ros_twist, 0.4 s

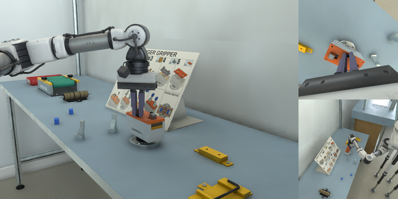R 701 95 903, 0 0 -100, -70 72 0, 8. Base. Camera 263 -594 1141, 55 80 -24, 82 -57 0

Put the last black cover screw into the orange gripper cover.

twist: {linear: {x: 0.000, y: 0.000, z: 0.000}, angular: {x: 0.00, y: 0.00, z: -2.09}}
gripper: {position: 0.000}
cmd_vel: {linear: {x: 0.000, y: 0.000}, angular: {z: 0.000}}
